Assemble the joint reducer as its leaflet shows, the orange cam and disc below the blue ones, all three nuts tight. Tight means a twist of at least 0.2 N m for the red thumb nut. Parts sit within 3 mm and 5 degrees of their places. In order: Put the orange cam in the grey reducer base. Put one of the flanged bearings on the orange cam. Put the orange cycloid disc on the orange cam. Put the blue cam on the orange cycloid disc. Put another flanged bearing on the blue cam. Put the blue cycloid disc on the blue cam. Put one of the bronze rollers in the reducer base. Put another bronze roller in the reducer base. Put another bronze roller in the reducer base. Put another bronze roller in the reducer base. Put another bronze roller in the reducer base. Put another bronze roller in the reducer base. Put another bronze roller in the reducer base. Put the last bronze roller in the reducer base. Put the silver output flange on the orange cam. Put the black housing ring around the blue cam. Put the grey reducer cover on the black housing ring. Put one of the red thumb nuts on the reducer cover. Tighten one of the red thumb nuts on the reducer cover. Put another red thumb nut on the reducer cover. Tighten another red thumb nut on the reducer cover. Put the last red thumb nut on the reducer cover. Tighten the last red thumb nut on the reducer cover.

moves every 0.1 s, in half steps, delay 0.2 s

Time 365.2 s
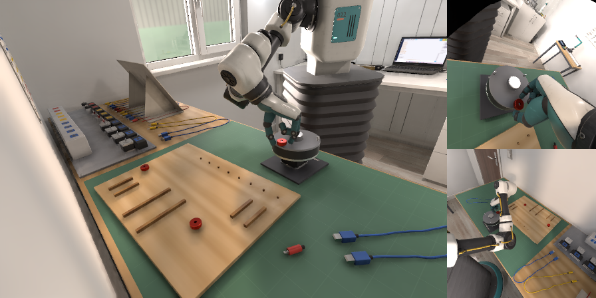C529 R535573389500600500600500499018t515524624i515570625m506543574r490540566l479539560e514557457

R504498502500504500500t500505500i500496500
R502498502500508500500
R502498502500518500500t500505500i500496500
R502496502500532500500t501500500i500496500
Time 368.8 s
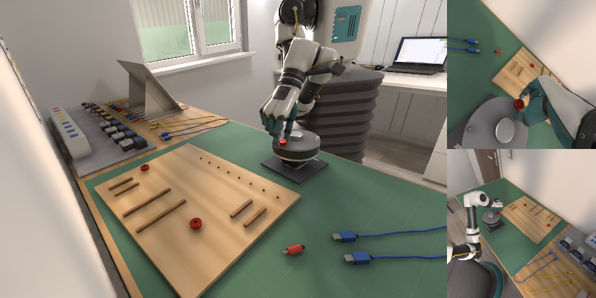C529 R535573388500600500445500416018t515524625i515570626m506544567r490540558l478540553e555579466

R504496502500416498500m500500505r500500502l500500502
R504498502500416498500m500500502r500500502
R506498502500412498500m500500502r500500502
R504498502500410498500r500500502l500500502
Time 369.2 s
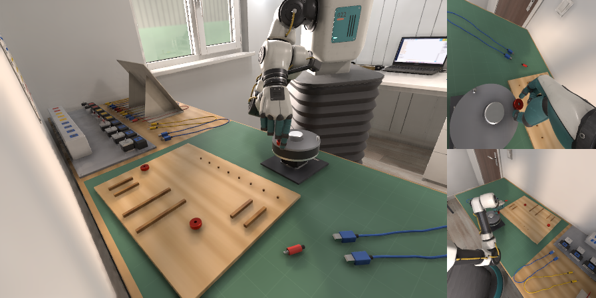C529 R534573388499600500503500400018t515524625i515570626m506543573r490540563l478540557e523571476

R504496502500404496500r500500502
R502496500500400496500r500500502l501500501
R500496498500398498500
R502496496500398498500
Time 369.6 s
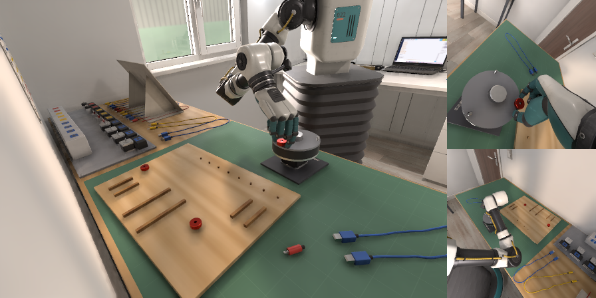C529 R535573389499600500571501429018t515524625i515570626m506543574r490540566l478540559e504555476

R504496498500396498500l500499500
R504496500500410498500
R502496500500448500500
R502496502502482500500
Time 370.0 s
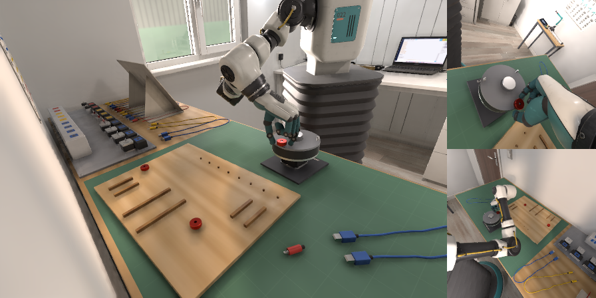C529 R535573388500600499599500484018t515524625i515570626m506543574r490540566l479539559e512557460

R500496504
hold
hold
hold
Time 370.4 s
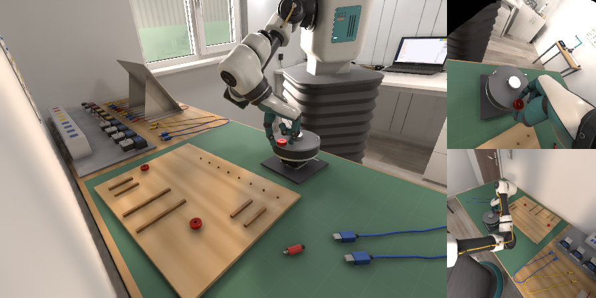C529 R535573388501600500600499499018t515524625i515570626m506543574r490540566l479539559e514557457

R504498500500502502500t500506500i499495500
R502498502500508502500
R502498502500518500500t500506500i500494500
R502496502500532500500t500500499i501494500
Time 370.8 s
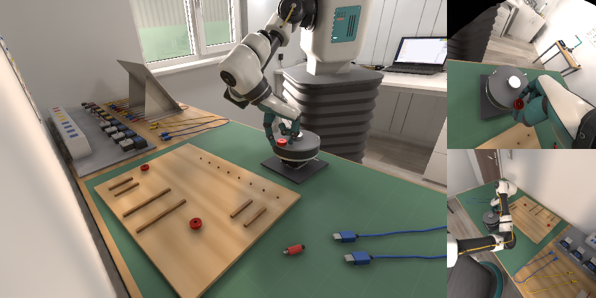C529 R535573388500600500600500498014t515526625i515568626m506543574r490540566l479539559e514557458

R502496502500562500500t500502499i500497499
R502498502500592500500t501508498i501494498m500500499r500500499
R500498504498608500500t502513497i502490497m500500497r500500497l501500498
R502496502498610500500t502515496i502487496
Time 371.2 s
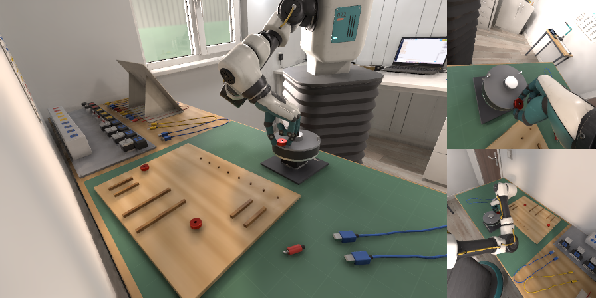C529 R535573388500600501594500466012t514527624i515565626m506543574r490540566l479539559e507556468

R504496502498608500500t503513497m500500497r500500497l501501497
R504496500498604500500i501486496m500500497r500500497
R504496500500596502500m500500497r500500497l501500497
R504496500500590502500m500500497r500500497l500500498
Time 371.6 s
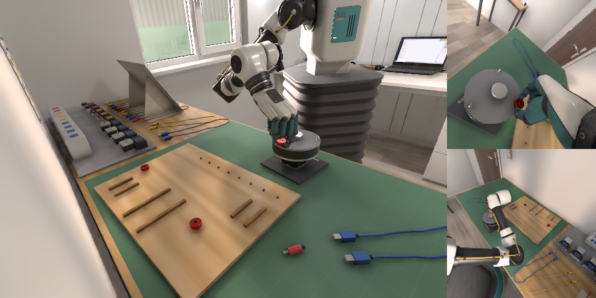C529 R535573388501600500537500407009t514530624i515565626m506544570r490540562l479539556e509562479

R504496500500586502500
R502496500500588500500m500500497r500501497l500500498
R504496500502586500500
R504496502502590502500i502488496m500500497r500501498l500501498
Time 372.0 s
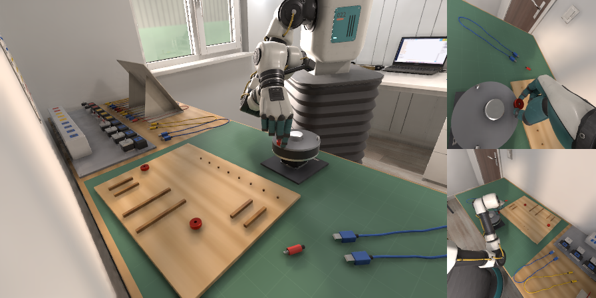C529 R535573388501600499483499401010t515529624i515564625m507544568r490540560l479539554e541578472

R504498502502598502500
R504496500502604502500m500501498r499501499l500501499
R504496500502608502500
R504496500502586502500
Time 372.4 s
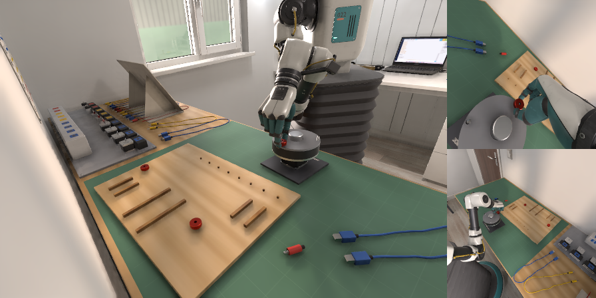C529 R535574388501600499420500440010t514529624i515564625m507544564r490541557l479540552e567578461

R504496500502548502500m500501499r500501499l500501499
hold
hold
hold
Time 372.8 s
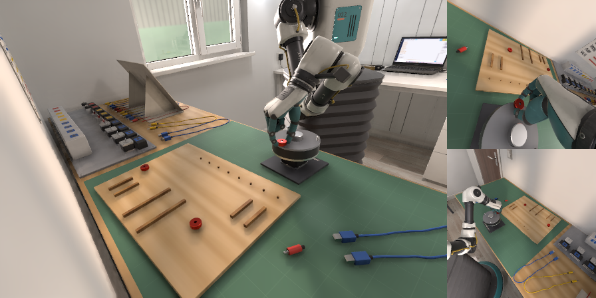C529 R535574388500600500403500475011t514529624i515564625m507545563r490542556l478541551e573575455

R504496500500494500500t502507498i501494498
R504496500500484500500t500499500i500499500
R502496502500464500500t500498500i500502500
R502496502500442500500t500495500i500504500
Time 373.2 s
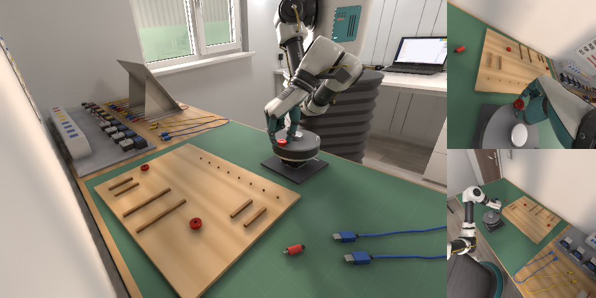C529 R535574388500600500404500472011t514529624i515565625m507545563r490542556l478542551e573575456

R502496502500420500500
R502496502500406500500
R502496502498404500500m500499505r500500503l500498504
R502496502498410500500t501500500m500498507r500499504l500499503
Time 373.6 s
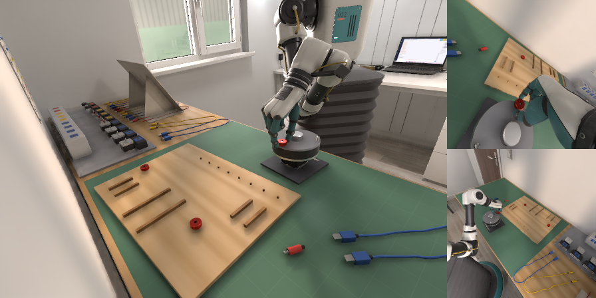C529 R535573388500600501432500427018t514524624i515569625m507545563r490542556l478542551e564579463

R502496502498414500500m500498507r500498507l501498506
R502496502500416500500m500498504
R504498502500416498500m500499503r500499504l500500503
R504498502500414498500m500500502r500500502l500500502
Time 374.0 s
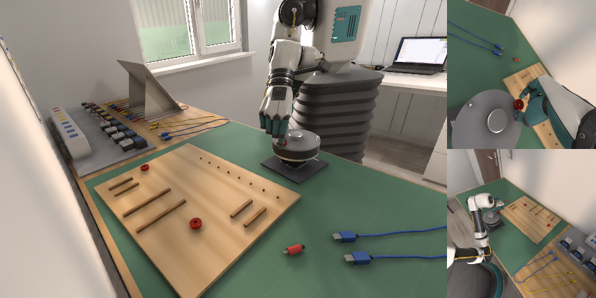C529 R534573388499600500487500401017t515524624i515569625m507543570r490540563l479539557e536577473

R504498504500412498500m499501503r500500502
R504496502502406496500
R502496500502400496500m500501502l501500501
R502496498500398496500r500500501
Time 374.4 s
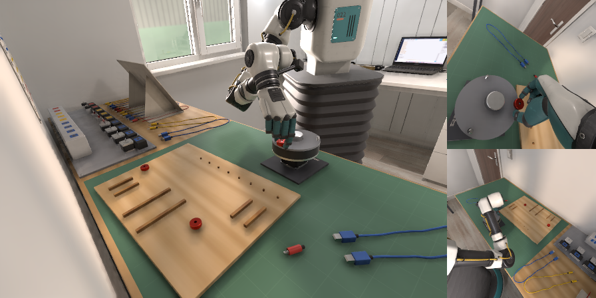C529 R535574389498600500541501409017t515524624i515569625m506543573r490540565l478539559e507560479

R502496498500398498500
R502496498500398498500
R502496500500398498500
R502496500500428498500
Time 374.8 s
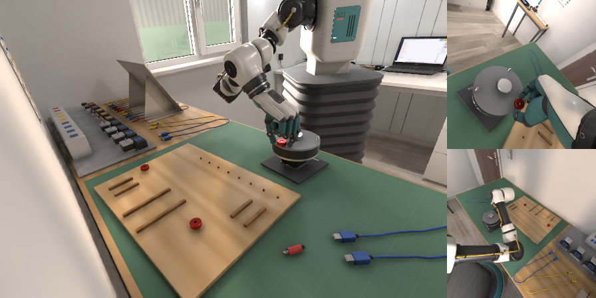C529 R535574389500600500595500467017t515524624i515570625m507543574r490540566l479539559e508556466

R502496500500466500500
hold
hold
hold
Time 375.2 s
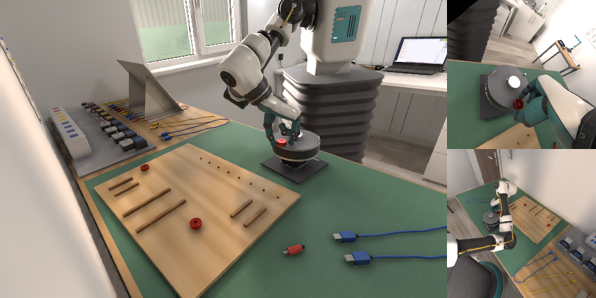C529 R535574388501600500600499500017t515524624i515570625m507543574r490540566l479539559e514557457

R502496502500504500500t500505500i500495500
R502498502500508500500
R502498502500516500500i500495500
R502496502500532500500t500499500i500495500
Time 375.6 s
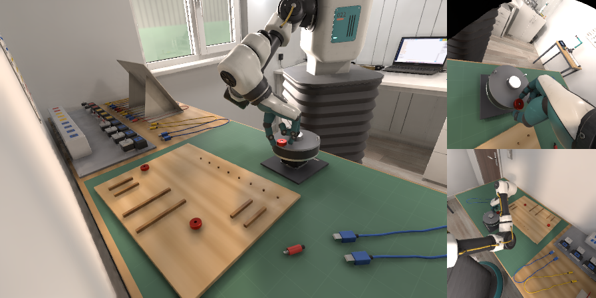C529 R535573388500600500600500497013t515527624i515566626m507543574r490540566l479539559e514557458

R502496502500564502500t501504499i501496499
R502498502500592502500t501510497i501492497m500500497r500500497l500500498
R502498502500606500500t502514497i502488496
R502496502498608500500t502512497m500500497r500500497l501500497
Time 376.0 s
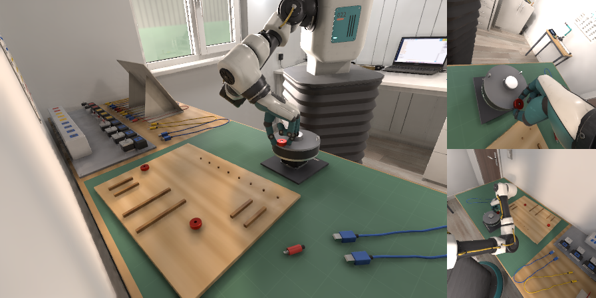C529 R535574388499600500590501457011t515528624i516564625m507544574r490540566l479539559e506556469

R502496502498606500500i502487496m500500497r500500497l501500497
R504496500498604500500m500500497r500500497
R504496500498598500500m500500497r500500497l500500498
R504496500500592502500m500500497r500500497l500500498
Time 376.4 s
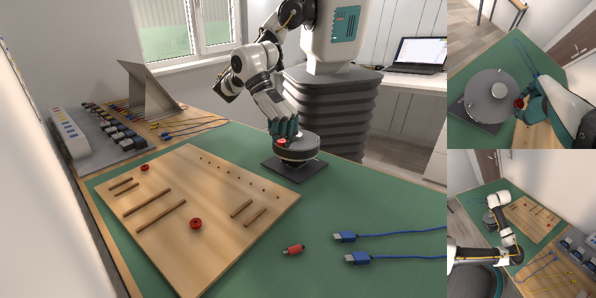C529 R535574388500600500538500407010t514530624i516564625m507544569r490540561l479539555e509562479

R502496500500588502500
R504496500500586502500i501488497m500500497r500501497l500501498
R504496500502586502500
R504496502502590500500i501489497m500500497l500501498
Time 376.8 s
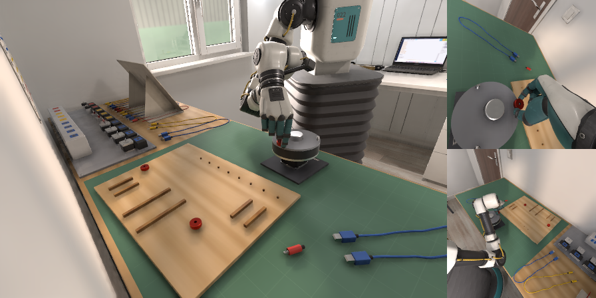C529 R535573388501600499483499401010t514529624i516564625m507544567r490540559l479539553e541578472

R504496502502596500500
R504496502502600502500t503512497m500501498r499501499l500501499
R504496502504606502500
R504496500502590502500
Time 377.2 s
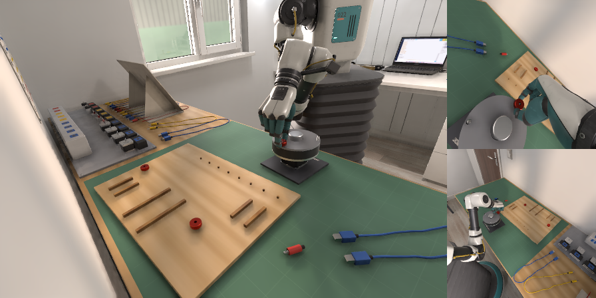C529 R535574388501600499427500431010t514529624i515564625m507544563r490541557l479541551e567578462

R504496500502552502500r500502499
hold
hold
hold
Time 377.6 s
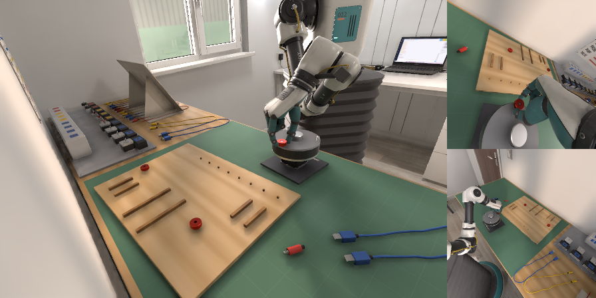C529 R535574388500600499403500475010t514529624i515564625m507545563r490542556l478541551e573575455

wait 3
R504494502
hold
R504496500
hold
Rt502509498i501490497
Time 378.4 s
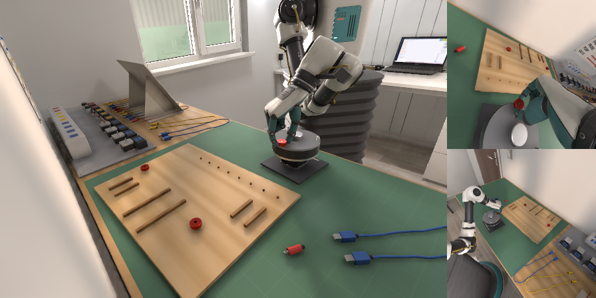C529 R535574388500600500403500475010t514530624i515564625m507545563r490543556l478541551e573575455

R504496502500494500500t501503499i501496499
R504496502500486500500t500499500i500501500
R502496502500466500500t500497500i500503500
R502496502500446500500t500496500i500503500
R502496502498422500500
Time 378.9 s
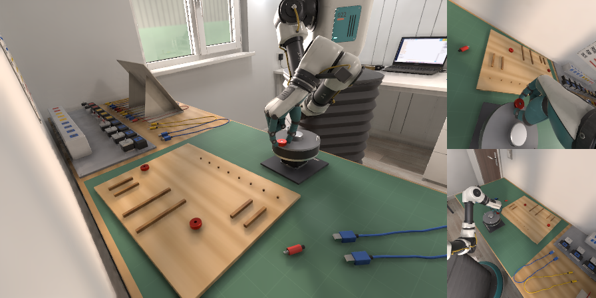C529 R535573388500600500407500464013t514528624i515567626m507545563r490543556l478541551e573576457

R502496502498408500500m500499502r500499502l500499502
R500496502498406500500m500499505r500498504l500500503
R500496502500408500500t501499500m500499506r500499503l500499503
R502496502500412500500m500500506r500499506l501498505
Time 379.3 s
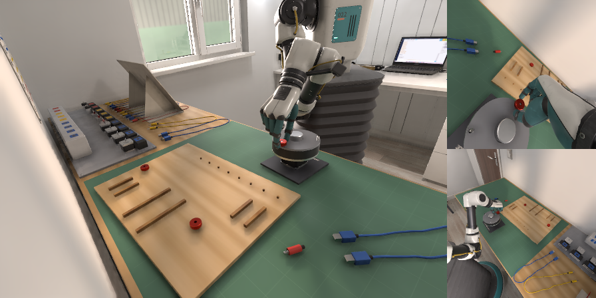C529 R535573388500600500450500413016t514525624i515569626m507544566r490541559l478541553e560579465

R502496502500414500500m499500506r500499505
R504496502500416498500m499500505l501499504
R504496504500414498500r500500502
R504498502500412496500m500500502r500500502
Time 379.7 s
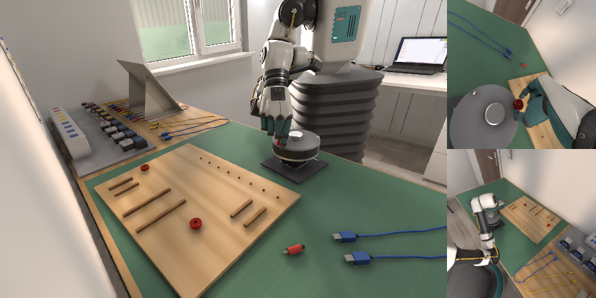C529 R535573388499600500509500400017t515525624i515569626m506543573r490540564l479539558e528574475

R504498502500406496500r500500502l500500501
R504496500500402498500
R502496498500400498500
R502496498500398498500
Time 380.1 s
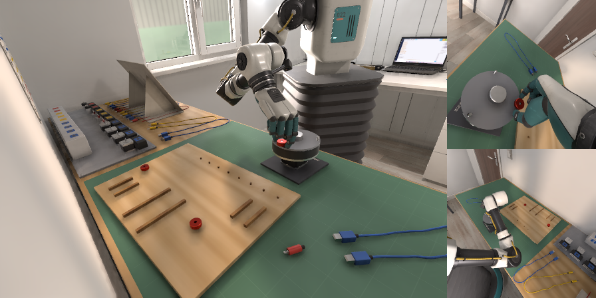C529 R535573389499600500562501422017t515525624i515570626m506543574r490540566l479539559e505557478

R502496498500396498500
R502496500500396498500
R502496500500424498500
R502496500502464500500
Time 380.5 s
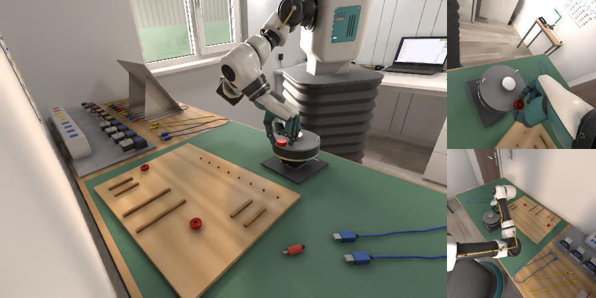C529 R535573388500600499599500483017t515525624i515570626m506543574r490540566l479539559e511557462

hold
hold
R502496502500500500500
R502496502
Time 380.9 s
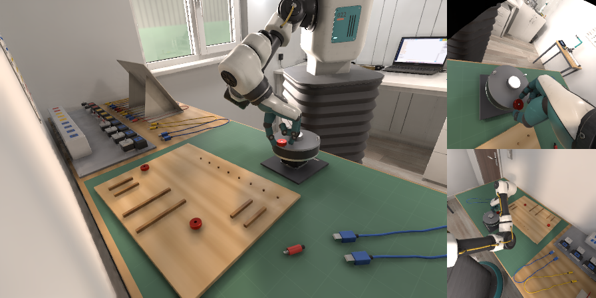C529 R535573388500600500600500499017t515525624i515570626m506543574r490540566l479539559e514557457

Rt500504501i500494500
R502496502500504500500
R502496502500510500500t500504500i500494500
R502498502500520500500t500500499i501493500
R502498502500536500500t501508498i501492498
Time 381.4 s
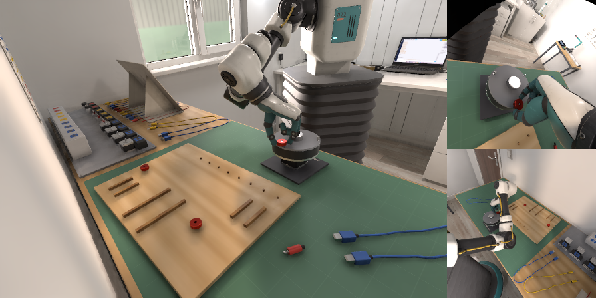C529 R535573388500600500600500496013t515527625i515565626m506543574r490540566l479539559e513557458

R502498502500558502500t501517496i502485495m500500497r500500497l500501498
R500498502500576502500t503525492i504478491l501500497
R500496502498584500500m500500497r500500497l501501497
R502496502498586500500t504524492i503477491m500500497r500500497l501501497
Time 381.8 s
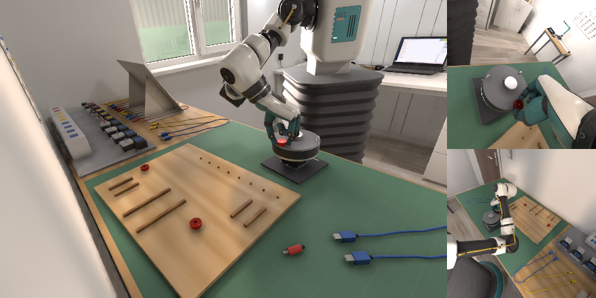C529 R535573388500600500592501460010t514529624i516563626m506543572r490540564l479539558e507556468

R504496502500586500500t505523493m500500497r500500497
R504496502500586500500t506523493m500500497r500500497l500500498
R502496500500586500500m500500497r500500497l500500498
R502496500498586502500
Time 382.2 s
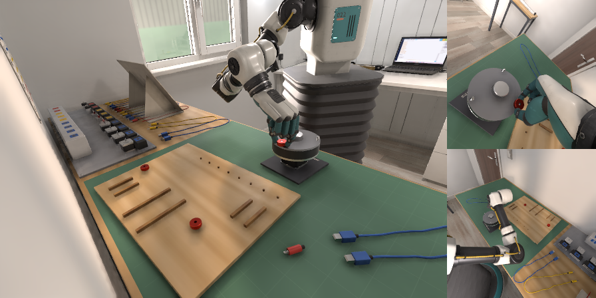C529 R535573388500600500559500419009t513529624i515563626m506543569r490540561l479540555e505558479

R502496500500586502500m500500497r500501497l500501498
R502496500500586502500
R504496502500588502500m500500497l500501498
R504496502502586502500
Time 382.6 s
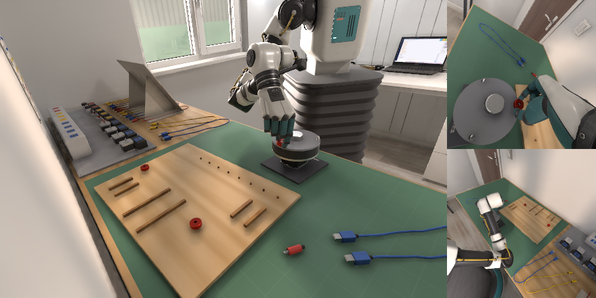C529 R535573388501600499503499400009t515529625i515563626m506544566r490541558l479541552e530575475

R504498502502586500500t504524492m500501498r499501499l500501499
R504498502502586502500
R504496502502586502500
R506496502504584502500
